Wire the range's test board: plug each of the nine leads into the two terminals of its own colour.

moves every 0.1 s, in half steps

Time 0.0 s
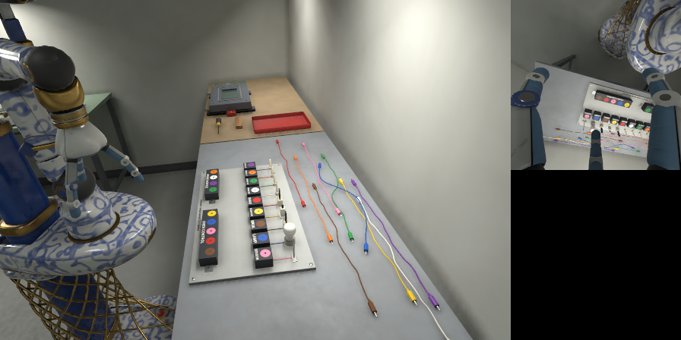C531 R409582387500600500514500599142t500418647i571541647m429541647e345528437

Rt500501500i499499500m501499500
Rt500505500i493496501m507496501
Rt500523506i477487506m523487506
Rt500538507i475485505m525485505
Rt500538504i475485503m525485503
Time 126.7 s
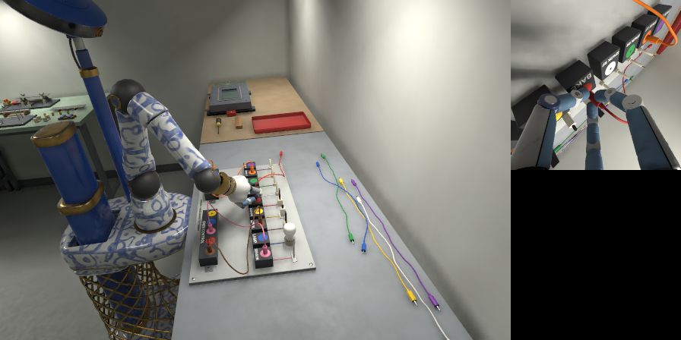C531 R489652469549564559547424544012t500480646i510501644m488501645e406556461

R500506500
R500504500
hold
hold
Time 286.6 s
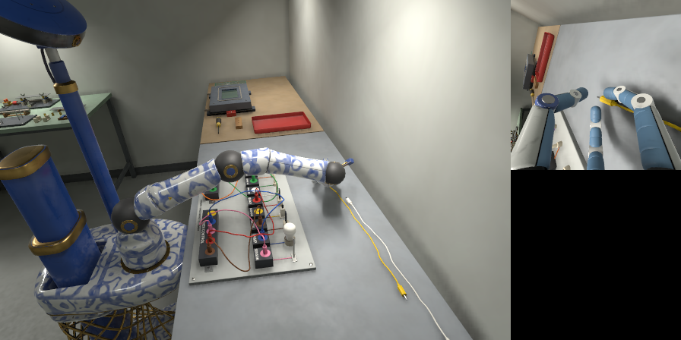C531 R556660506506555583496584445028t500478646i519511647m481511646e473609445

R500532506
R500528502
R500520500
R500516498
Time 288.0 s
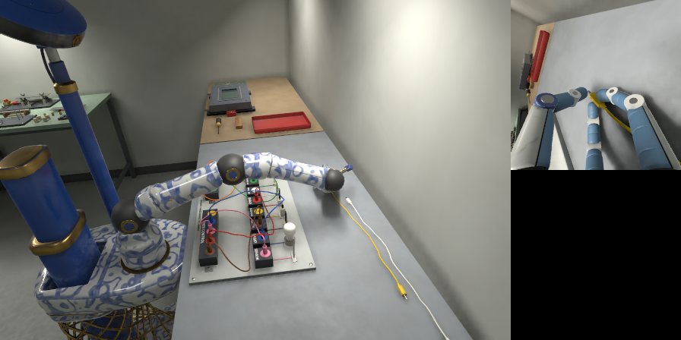C531 R556667507507555584496584446016t500477646i512503645m488503646e474612446

hold
hold
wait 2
Ri481493489m520494488
Ri480493488m521493487
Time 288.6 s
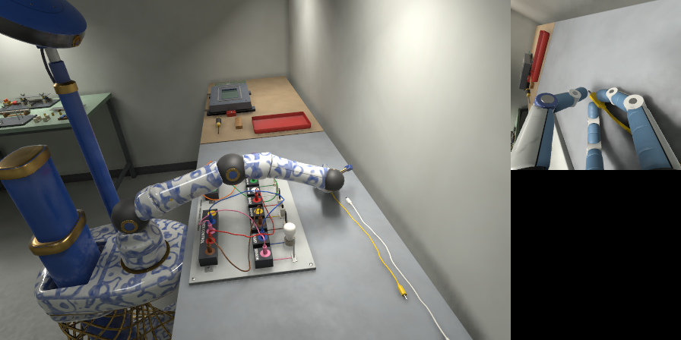C531 R556667507507555583496584446015t500477646i511502645m488502645e474612446

hold
Ri481496490m520497489
hold
Rm520499490
hold
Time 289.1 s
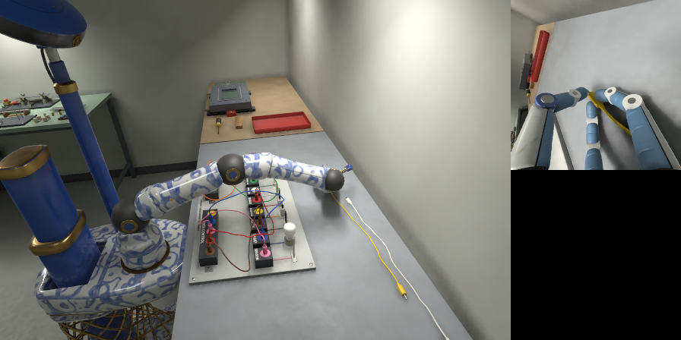C531 R556667507507555584496584446015t500477646i511501644m488500644e474612446

hold
hold
R494478494e496484506
R486454488498500500500
R474424480486502504500
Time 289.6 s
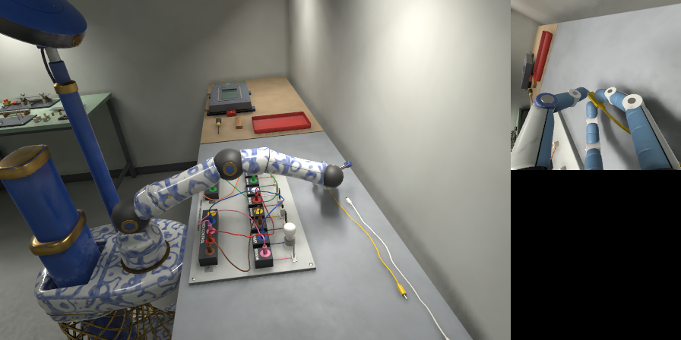C531 R554661505507556583495583444015t500477646i511501644m488500644e472608446

R466402474470502506500
R454386468454494502500
R444384460444486496500
R432390450436476488500
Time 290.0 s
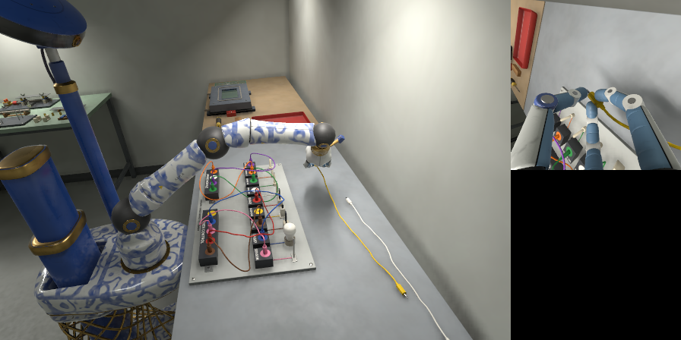C531 R546642499504576564498565424015t500477646i511501644m488500644e462592450

R422402444434470478500
R412418438432464470500
R400438430434460466500
R394462424434456464500
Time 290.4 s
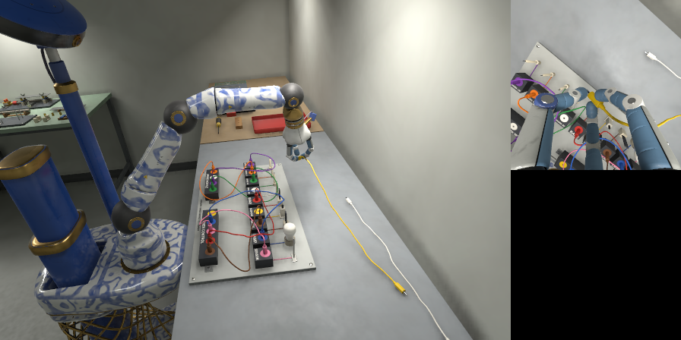C531 R529626485512596526527522406015t500477646i511501644m488500644e441572456

R388482420436456464500
R388502420436456464500
R388520422440456466500
R394542426444456472500
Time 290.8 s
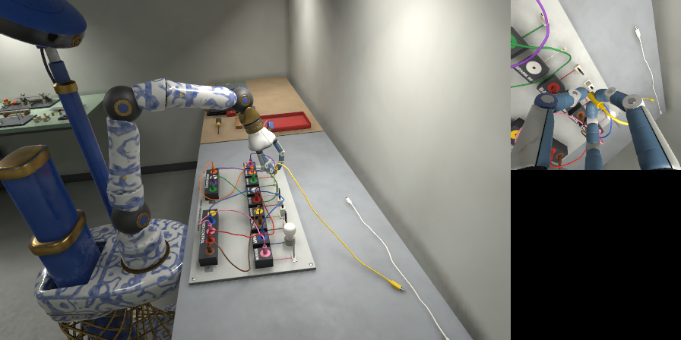C531 R504627465539591489555467424015t500477646i511501644m488499644e409556443

R404560434448458476500
R426576452456464480500
R446584468466472484500
R470574482480484492500
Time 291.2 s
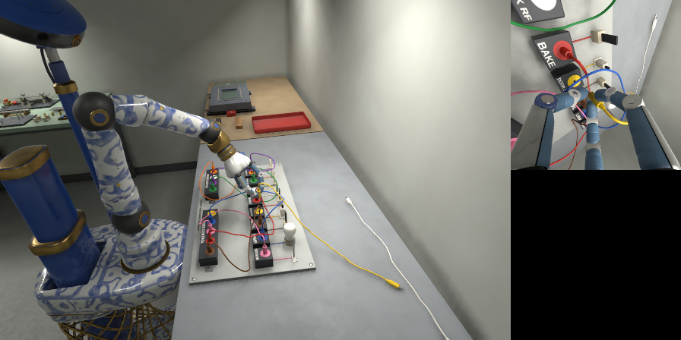C531 R491642455556579475563440451015t500477646i511501644m488499644e398554426

R486556492
R496530498
R498510500
hold
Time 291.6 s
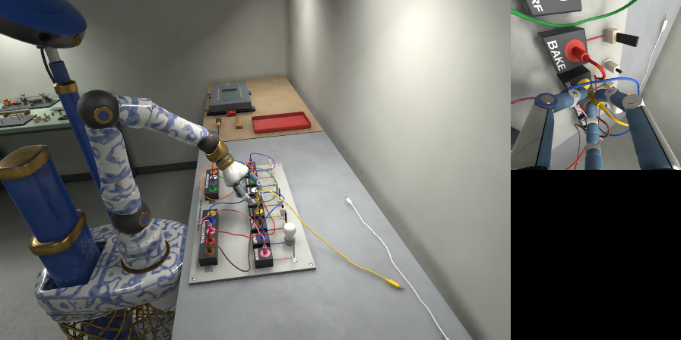C531 R490647454556579475563439452015t500477646i511501644m488499644e399554429

hold
hold
hold
R502498500
hold
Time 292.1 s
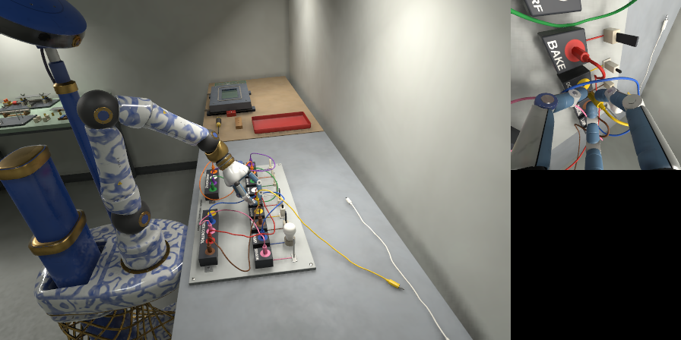C531 R490647454556579475564440452015t500477646i511501644m488499644e399554429

hold
hold
R500506500498498498500
R500512500496498498500
R500514500496498498500
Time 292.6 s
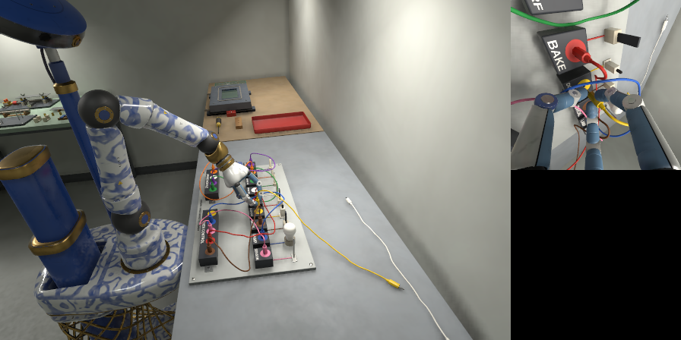C531 R490648454557578474563439453015t500477646i511501644m488499644e400554430

R502512500
R500512500
R500512500
R500510500
